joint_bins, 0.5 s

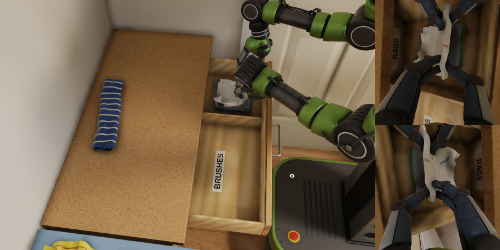R joints 24 -4 90 11 -111 -35, 418 -267 734, 36 42 -83, 92 -1 39, 0, tips 0 -17 144, 12 -2 145, -12 -2 146. L joints -43 10 73 29 -84 25, 417 -178 735, 35 -46 -82, -92 1 -39, 0, tips 0 17 144, 12 1 146, -12 3 146. Torso joints 644. Base. Camera 464 633 1697, 10 -56 -82, -99 -14 -3

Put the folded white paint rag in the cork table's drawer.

127 132 116 127 133 128 0 128 128 128 128 128 129 128 128 129 130 133 114 130 132 123 0 128 128 128 128 128 128 128 128 128 128 128 128 128
